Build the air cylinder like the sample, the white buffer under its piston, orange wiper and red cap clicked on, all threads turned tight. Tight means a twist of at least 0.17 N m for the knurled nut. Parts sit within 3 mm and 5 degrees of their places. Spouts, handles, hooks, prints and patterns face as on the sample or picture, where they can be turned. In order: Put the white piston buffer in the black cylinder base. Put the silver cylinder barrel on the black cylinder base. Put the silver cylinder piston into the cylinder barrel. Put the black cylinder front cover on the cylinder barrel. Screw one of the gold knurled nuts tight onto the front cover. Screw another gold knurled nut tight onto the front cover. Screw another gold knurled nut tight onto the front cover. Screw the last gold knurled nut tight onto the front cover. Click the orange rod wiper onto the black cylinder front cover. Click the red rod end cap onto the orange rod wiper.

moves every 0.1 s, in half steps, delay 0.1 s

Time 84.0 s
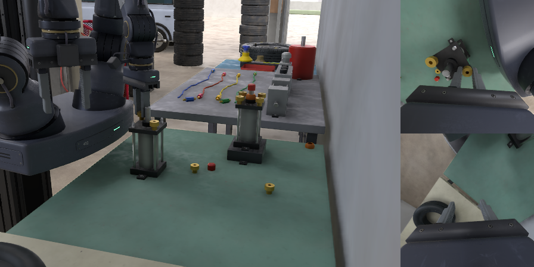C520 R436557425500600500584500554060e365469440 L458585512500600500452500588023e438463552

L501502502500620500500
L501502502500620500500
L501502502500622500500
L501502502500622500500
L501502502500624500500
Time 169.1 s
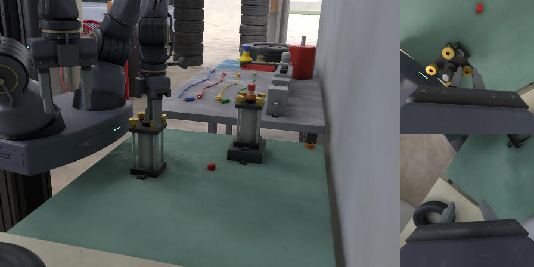C520 R436557425500600500584500554060e365469440 L468586494500600501541501409023e465473550

L499500503500522500500
L498500501500504500500
hold
hold
L498500501500538500500
L498500501500568500500
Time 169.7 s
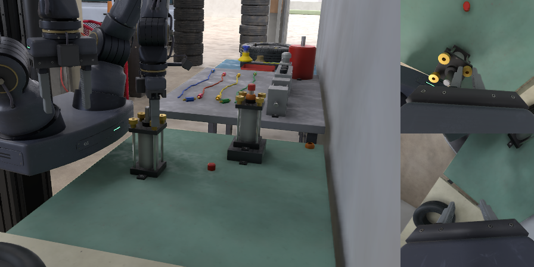C520 R436557425500600500584500554060e365469440 L469586494500600501522500402022e468474551

L498500501498556501500
hold
L497500502500508500500
hold
hold
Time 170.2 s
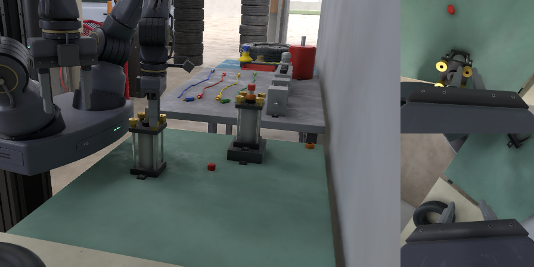C520 R436557425500600500584500554060e365469440 L469586494500600500492500400023e470475552

L497500502500550500500
L497500502500588500510
L499500503500566500506
L501500502500524500500
hold
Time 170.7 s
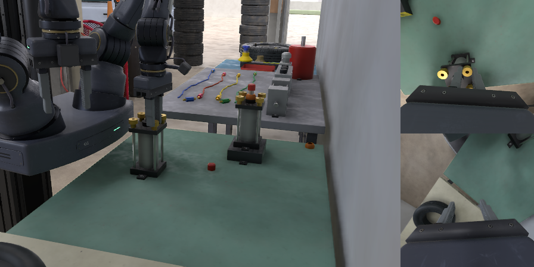C520 R436557425500600500584500554060e365469440 L468586494500600500453500412022e473477554

hold
hold
L498494501
L497478504500498500500
L499462507500488500500
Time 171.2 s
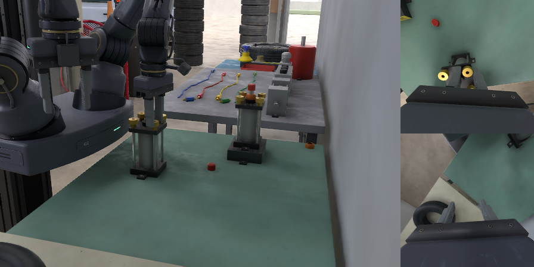C520 R436557425500600500584500554060e365469440 L469585494500600501451500413029e472476555

L507466524499456498500
L513478539500422500508
L514488545498402501500
L510496547500394500500
L500500546500396500500
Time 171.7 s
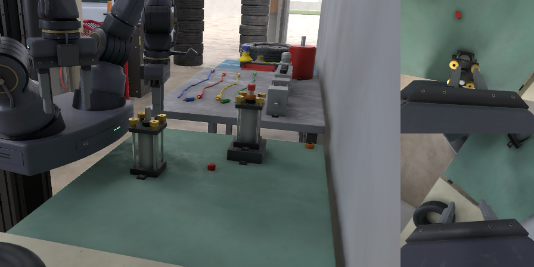C520 R436557425500600500584500554060e365469440 L471579501500600500500500400035e466472562

L489500543500394500500
L476500534500394500500
L463502523500396500500
L453502515500396500500
L449504511501404502500
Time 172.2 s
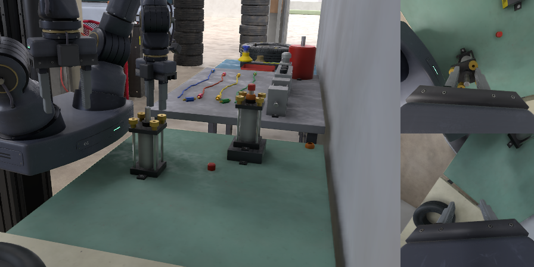C520 R436557425500600500584500554060e365469440 L467579510500600500584500445037e456467567

L458510507501436502500
L472516507500472500500
L484522504500492500500
L493524504
L498518501
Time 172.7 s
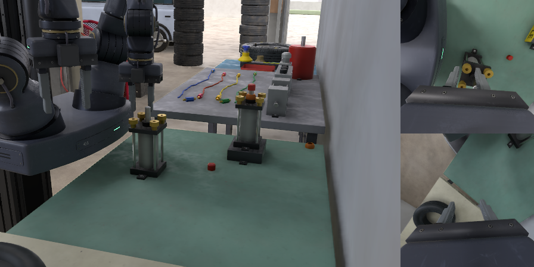C520 R436557425500600500584500554060e365469440 L458583512500600500600500492037e453466563

L500510500500500500463
L500504500
hold
hold
hold
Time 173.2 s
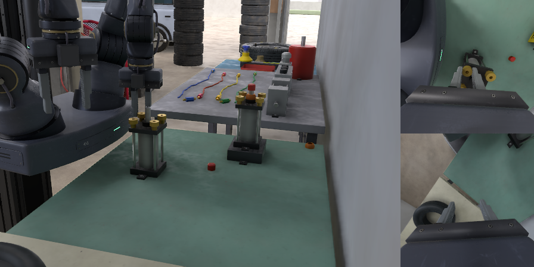C520 R436557425500600500584500554060e365469440 L458586512500600500600500492022e454467561

hold
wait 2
L499500503500520500500
L499500503500536500500
L499500503500532500500
hold
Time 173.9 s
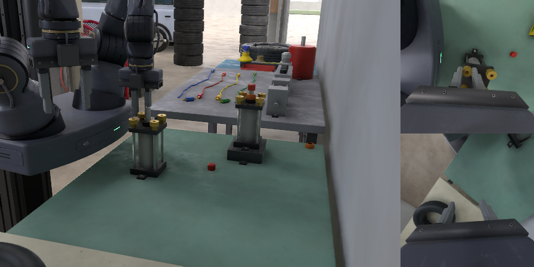C520 R436557425500600500584500554060e365469440 L458586512500600500598500479022e455467562

hold
L498500501500552500500
L498500501500592500510
L498500501500570500506
L498500501500526500500
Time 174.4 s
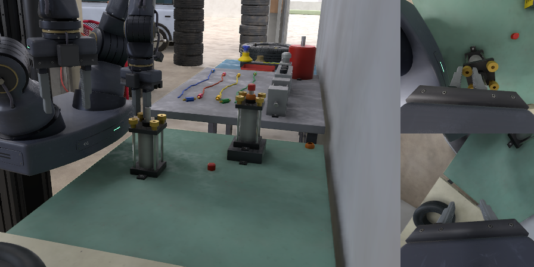C520 R436557425500600500584500554060e365469440 L458586512500600500581500442023e457468563

hold
L499496503
L501480506
L509464516
L529466543498492501500
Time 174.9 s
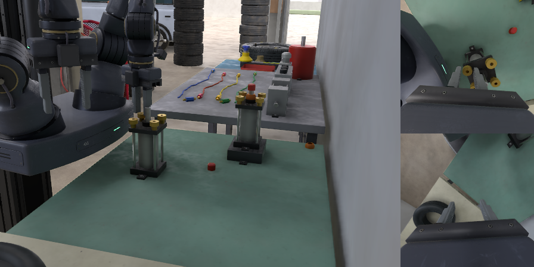C520 R436557425500600500584500554060e365469440 L459582513500600501578500438029e455467567

L551478575498482501500
L568488597498466501500
L576494607498452501500
L576498611496440500500
L574498608496432500517
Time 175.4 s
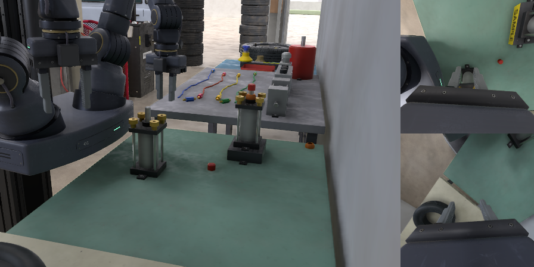C520 R436557425500600500584500554060e365469440 L476579538499600497595500469029e443466585

L577498608496428500500
L580500609496428500519
L584500609497426499500
L586502601496428497500
L600504588496426497500
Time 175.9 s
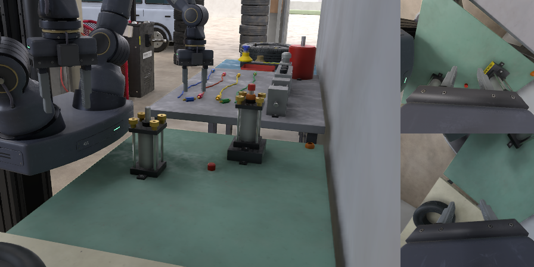C520 R436557425500600500584500554060e365469440 L498579566502600492594501535048e442467588

L612504568498428497500
L624506541498428497500
L631508516497428495500
L629510492497430495500
L629510473499428494500e591536446
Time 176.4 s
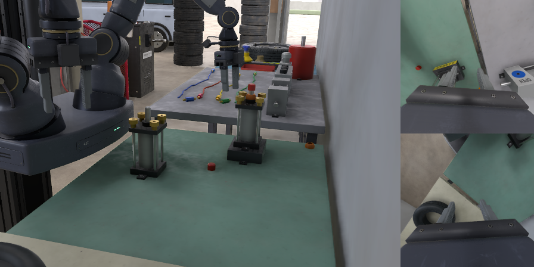C520 R436557425500600500584500554060e365469440 L528580576509599493557501582048e459472584

L628510463499428494500
L630510457500428491500
L625512457501428493500
L627512456501430493500
L625524457501434493500
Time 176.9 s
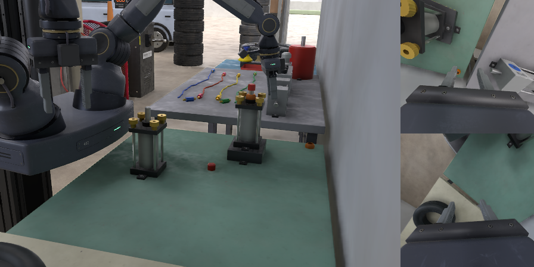C520 R436557425500600500584500554060e365469440 L562583567516599501494500600048e482484568

L618542461501440493500
L598570466502452495500
L580596471502464495500
L549604482500480496500
L525604488499490498500
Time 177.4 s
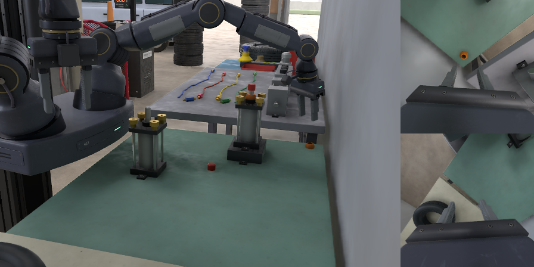C520 R436557425500600500584500554060e365469440 L589601559517598510451500587048e503515554

L510578494
L503550496
L499520498
hold
hold
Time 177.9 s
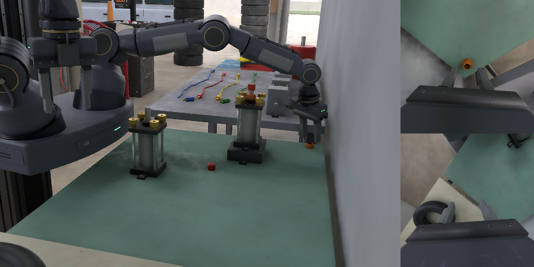C520 R436557425500600500584500554060e365469440 L591616558518598510449500586048e508531553

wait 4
L497498499
hold
L497498499
hold
hold
L498516501
L497530502
L497530502
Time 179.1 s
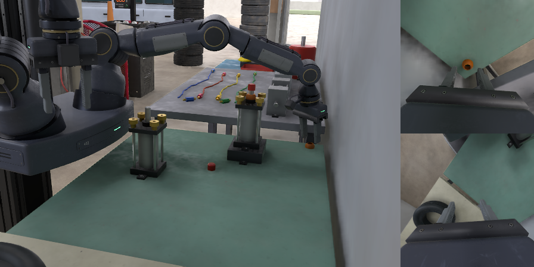C520 R436557425500600500584500554060e365469440 L591617558518598510449500586048e508532553

L498518501
L497510499
hold
hold
L498496501500500500460
L498496501500500500460
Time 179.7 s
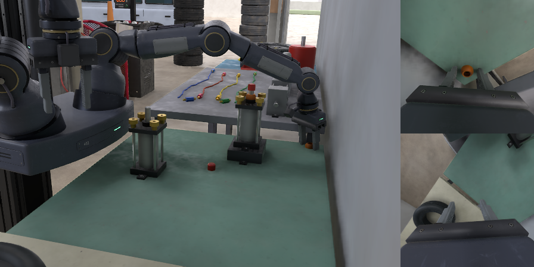C520 R436557425500600500584500554060e365469440 L591622558517598510449500586048e508535553

L498498501500500500460
hold
L498498501500500500462
hold
hold
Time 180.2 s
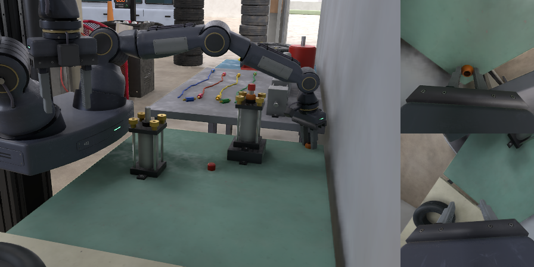C520 R436557425500600500584500554060e365469440 L591622558517598510449500586029e508535553

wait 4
L495472498
L488440495
L471406489499504498500
L453390481500510500500
L438380475500516500500
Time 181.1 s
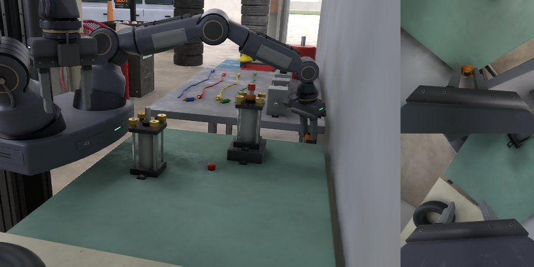C520 R436557425500600500584500554060e365469440 L589611557518598510450500587029e506523552

L430384473501518502500
L427392472501518502500
L424390467501520502500
L420394467501522502500
L414396466501522502500
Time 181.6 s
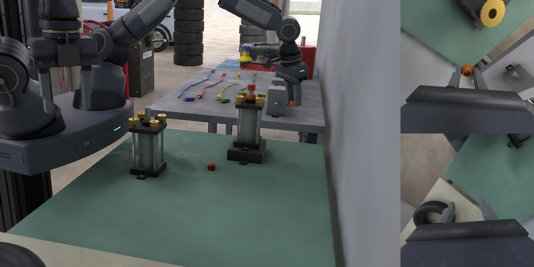C520 R436557425499600500584500554060e365469440 L571581549520598507465500594029e488490551

L408410462500520500500
L400424457500520500500
L389440454501522502500
L382454454501522502500
L380474450501520502500
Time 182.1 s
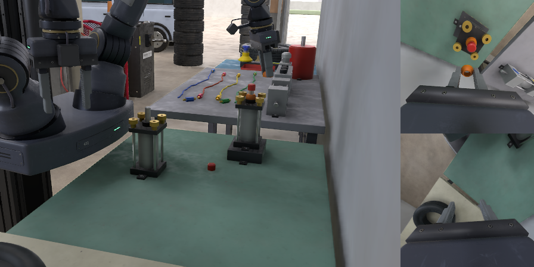C520 R436557425500600500584500554060e365469440 L541557536521598503487500599029e458468560

L378488449501520502500
L374494447501520502500
L374496447499520503500
L377498448499520503500
L377500448500522500500
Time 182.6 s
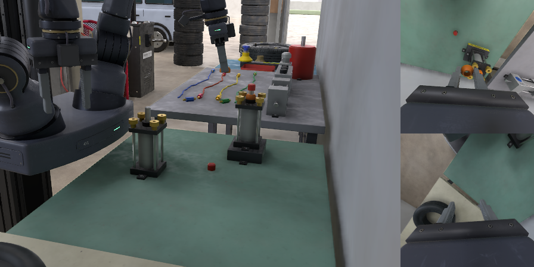C520 R436557425500600500584500554060e365469440 L512555524521598499504500600029e445464570

L372500448500520500500
L378504449499516503500
L378516449499514503500
L386530452500512500500
L406554459
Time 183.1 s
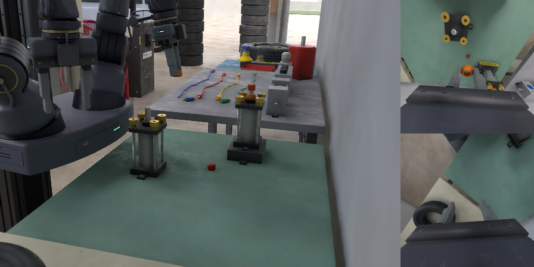C520 R436557425500600500584500554060e365469440 L479556510520598496521500598029e438463576

L433572471e491492434
L462566485499502503500e491496439
L485542494e498498460
L496522500
hold
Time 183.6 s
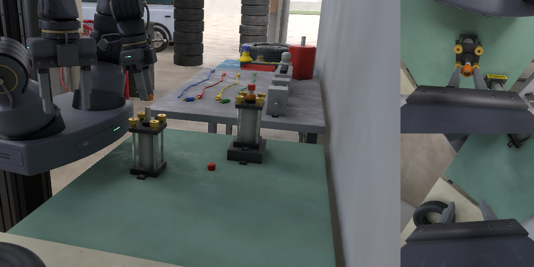C520 R436557425500600500584500554060e365469440 L463571503520598495525500597029e437462563

hold
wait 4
L501500502
hold
hold
hold
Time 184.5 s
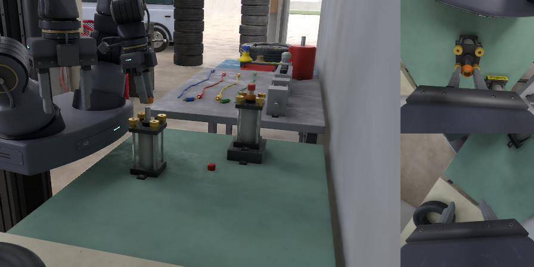C520 R436557425500600500584500554060e365469440 L463572503520598495525500597029e437462562

L499508503
L497518504
L497526504
L499528503
L501538502
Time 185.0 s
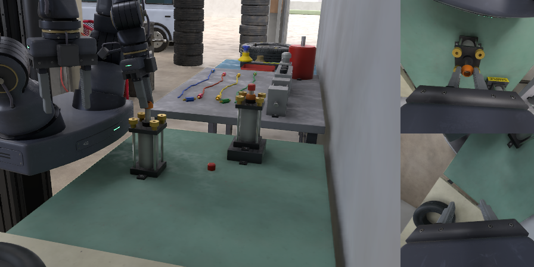C520 R436557425500600500584500554060e365469440 L463577503520598495525500597029e437462558

L499546503
L499544503
L498532501
L499524503
L498528501
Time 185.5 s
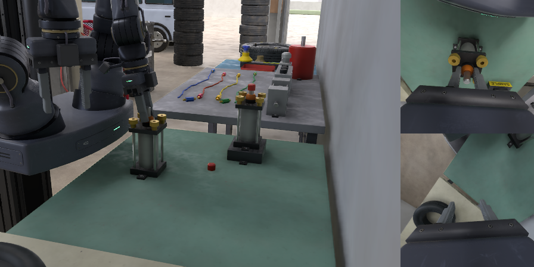C520 R436557425500600500584500554060e365469440 L463585503520598495525500597029e438463548

L498530501
hold
hold
hold
L498520501
L498512501
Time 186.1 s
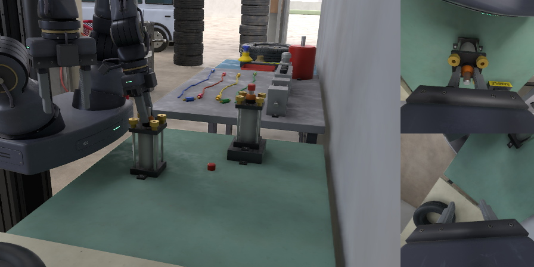C520 R436557425500600500584500554060e365469440 L463586503521598495525500597029e437463547

L498504501
L498498501
L498496501
hold
hold
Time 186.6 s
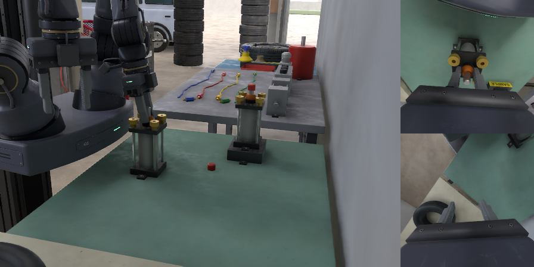C520 R436557425500600500584500554060e365470440 L463586503520598495525500597029e438464548

L498496501500500500510
L498496501500500500509
hold
hold
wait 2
L499494503501500506500
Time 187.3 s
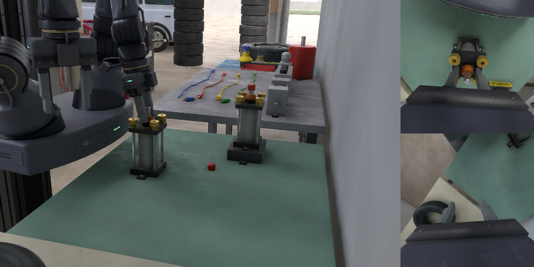C520 R436557425500600500584500554060e365469440 L463585503520598495525500597038e438463548

L499482503504498516500
L501478502507498524500
L499484503507500528500
L498492501504502523500
hold
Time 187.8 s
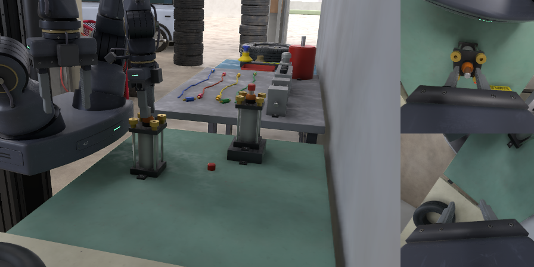C520 R436557425500600500584500554060e365469440 L463582503504600499524500597038e445464552

hold
hold
L499500503500500500480
hold
hold
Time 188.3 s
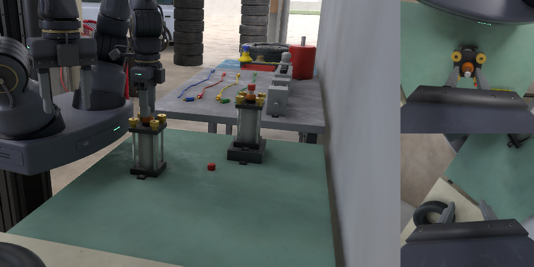C520 R436557425500600500584500554060e365469440 L463582503499600500525500597038e447465553

hold
hold
hold
L498502501
L499508503
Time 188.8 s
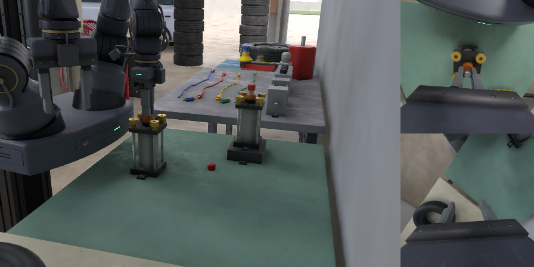C520 R436557425500600500584500554060e365469440 L463582503499600500525501597018e447465553

L499514503
L499518503
L499524503
L499532503
L499530503
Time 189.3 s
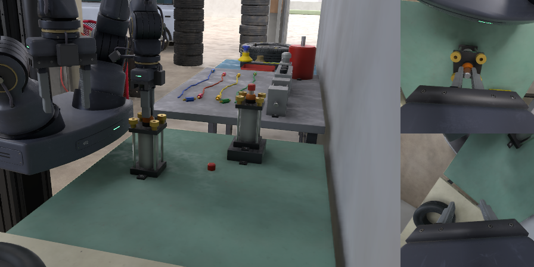C520 R436557425500600500584500554060e365469440 L463583503500600499525501597018e447465551

L502500499500500500500
hold
hold
L497500504
hold
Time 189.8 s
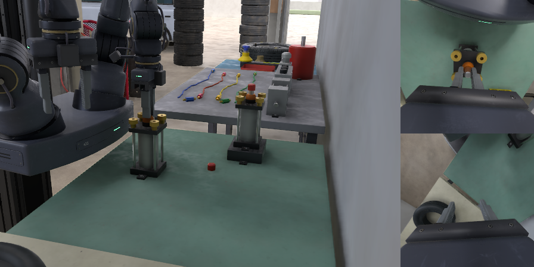C520 R436557425500600500584500554060e365469440 L464583503500600500525500597018e447465552

L499500503500500500507
hold
hold
hold
L499498503
L497480504
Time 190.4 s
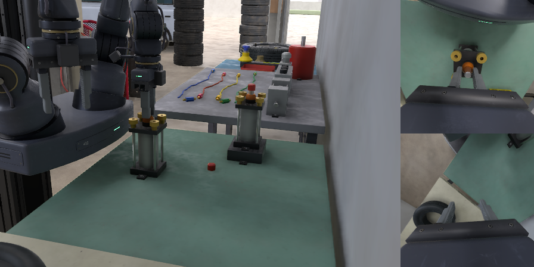C520 R436557425500600500584500554060e365469440 L464583503500600500525500597025e447465551

L499458503
L505446502
L514450504
L536484507
L559524508500500500515
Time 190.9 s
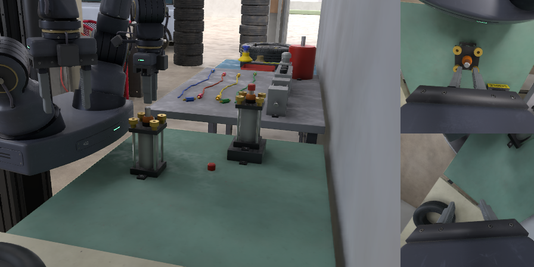C520 R436557425500600500584500554060e365469440 L466572503500600499525501597025e445464559

L576556508
L582576511
L583586513
L580588512
L578586512
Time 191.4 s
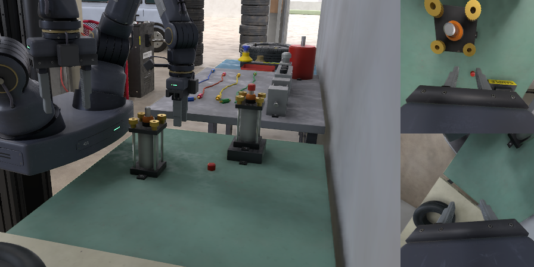C520 R436557425500600500584500554060e365469440 L487590505499600500525500597040e458469548

L578588512
L570582511
L558572509
L540554505
L523534503
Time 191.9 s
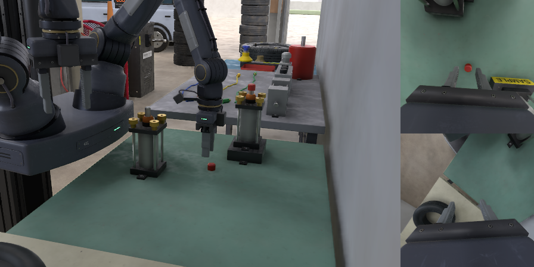C520 R436557425500600500584500554060e365469440 L506612508499600500525500597040e478485537

L508516502500498500500
hold
hold
hold
hold
L498510501
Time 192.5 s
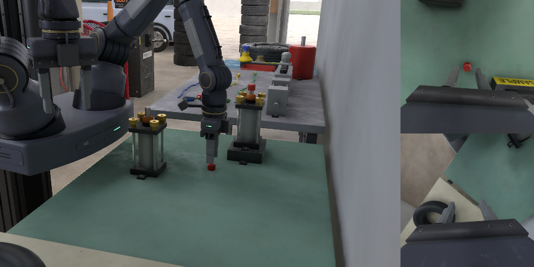C520 R436557425500600500584500554060e365469440 L508616508499600500524500597040e481489536

L498522501501502497500
L498526501
L498522501
L499518503
L501512502
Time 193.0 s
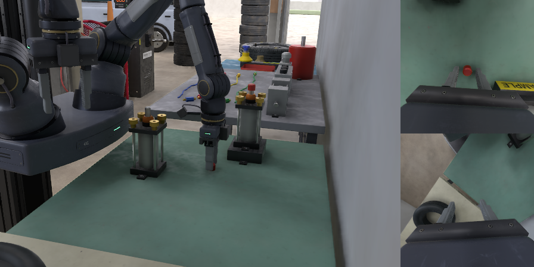C520 R436557425500600500584500554060e365469440 L507622508500600500525500597040e483492532

hold
L498500501
L498498501500500500460
hold
hold
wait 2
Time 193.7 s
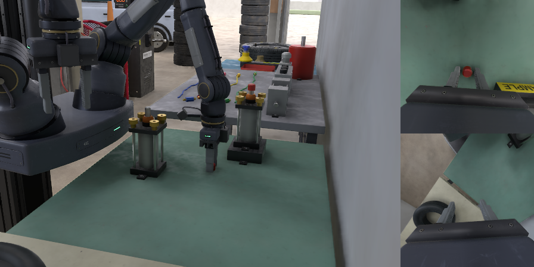C520 R436557425500600500584500554060e365469440 L507622508500600500525499597022e484493532

hold
hold
hold
L498476501
L498446501
L491414500
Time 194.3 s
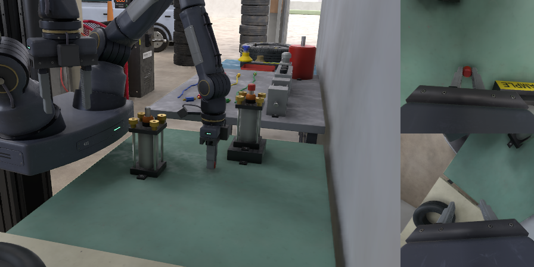C520 R436557425500600500584500554060e365469440 L508617508501600500525500597021e481489534

L479392500
L462386498
L445388496
L425402494
L410416491
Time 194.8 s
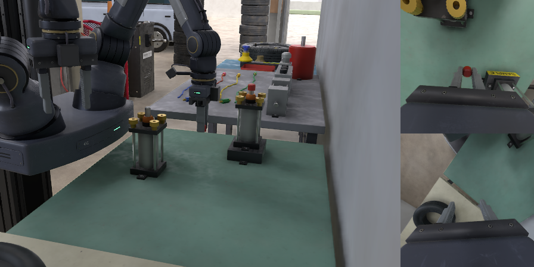C520 R436557425500600500584500554060e365469440 L498590507501600500525500597021e467474545

L397432489
L390444488
L396456490
L407464493
L430478493
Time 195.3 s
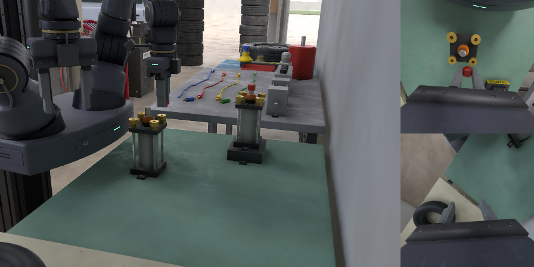C520 R436557425500600500584500554060e365469440 L469573503501600500525499597021e446464558

L457492497
L481500499
hold
L498500501
hold
hold
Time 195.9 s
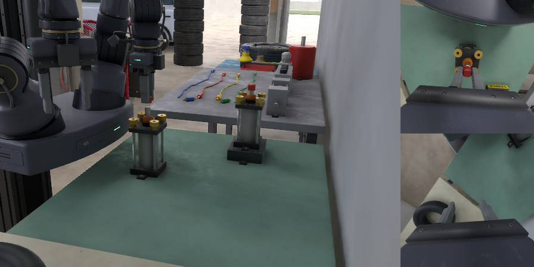C520 R436557425500600500584500554060e365469440 L463573503500600501525499597021e444463559

L499510503498498501500
L497520504
L497522504
L498522501
L499524503
